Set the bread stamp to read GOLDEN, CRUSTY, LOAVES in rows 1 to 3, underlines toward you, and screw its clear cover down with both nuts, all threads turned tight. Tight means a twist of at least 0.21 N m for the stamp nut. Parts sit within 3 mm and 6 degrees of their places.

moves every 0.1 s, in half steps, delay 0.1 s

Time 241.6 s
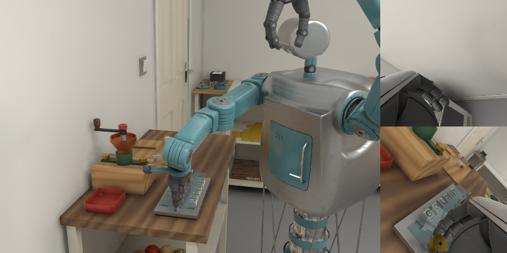C518 R493642513501600500506500600023t516526624i525563626m506564626e527584548 L551517445500600500588500547045t515483624i521423625m504423625e613527445

Rt499495500i500506500m500506500
Rt499494500i500510499m500507500
Rt499497500i499510499
Ri499506499
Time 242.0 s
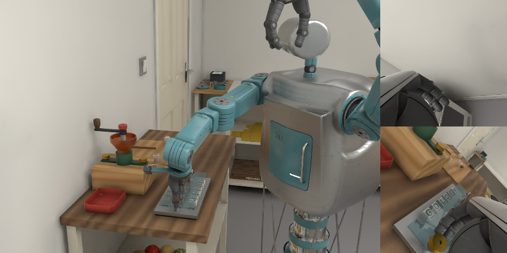C518 R493642513501600500506500600037t515521624i524574625m506571626e527584548 L551517445500600500588500547045t515483624i521423625m504423625e613527445

R498500500500488502500i499500500e474488522
R498500502500466502500
R501500504500448500500
R500500502500442498500i500499500e456490542
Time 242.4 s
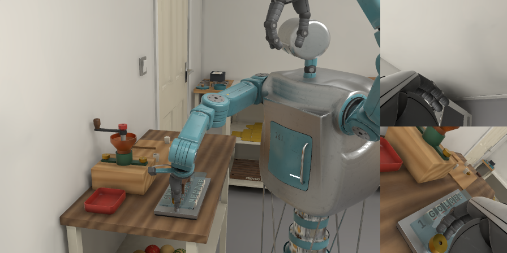C518 R493642513500600500484500599036t515521624i524573625m506572626e519580554 L551517445500600500588500547045t515483624i521423625m504423625e613527445

R500500500500428498500e456498546
R500500500500406500500e449502562
R500498500498392500500
R502500500498388500500e450468572
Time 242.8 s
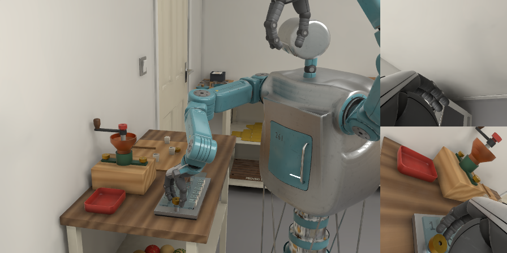C518 R492642513500600500421500562036t515521624i524572625m506572626e509580566 L551517445500600500588500547045t515483624i521423625m504423625e613527445

R502500500500388500500
R502500502500386500500
R502500502500386498500
R502500502500388498500m500499499
